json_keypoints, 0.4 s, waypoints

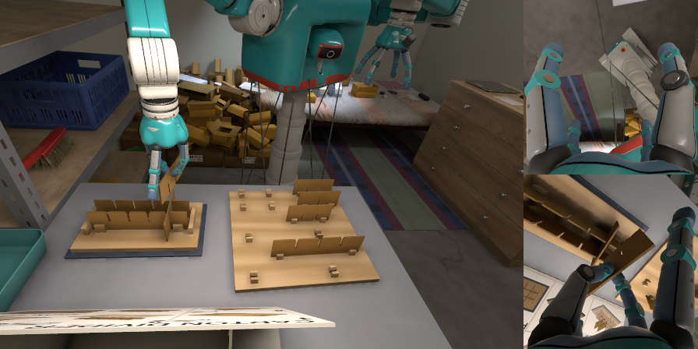R 241 -656 153, -1 1 -100, 75 66 0, 0, tips 0 -4 123, 85 0 117, 0 7 123, -81 0 120. L 348 -66 299, 0 0 -100, 0 -100 0, 126, tips 0 73 123, 73 0 123, 0 -73 123, -73 0 123. Base. Camera 684 -837 486, -57 58 -58, 66 74 9
{"right": {"points": [242.4, -656.5, 273.5, 233.6, -662.3, 153.5, 248.7, -649.1, 153.4], "thumb": [0.0, -3.7, 123.2], "index": [85.2, 0.0, 117.4], "middle": [0.0, 7.3, 123.2], "ring": [-81.0, 0.0, 120.0]}, "left": {"points": [348.3, -66.3, 419.1, 348.1, -139.4, 299.1, 348.1, 6.7, 299.0], "thumb": [0.0, 72.7, 123.1], "index": [72.8, 0.0, 123.1], "middle": [0.0, -72.8, 123.1], "ring": [-72.8, 0.0, 123.1]}, "base": [0.0, 0.0, 0.000]}

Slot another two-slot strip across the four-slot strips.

{"right": {"points": [231.5, -705.4, 253.0, 224.1, -712.7, 133.1, 236.1, -696.7, 133.0], "thumb": [0.0, 8.0, 115.5], "index": [85.3, 0.0, 117.6], "middle": [0.0, -9.2, 112.4], "ring": [-85.1, 0.0, 117.1]}, "left": {"points": [348.3, -66.5, 419.0, 348.1, -139.5, 299.0, 348.2, 6.6, 299.1]}}
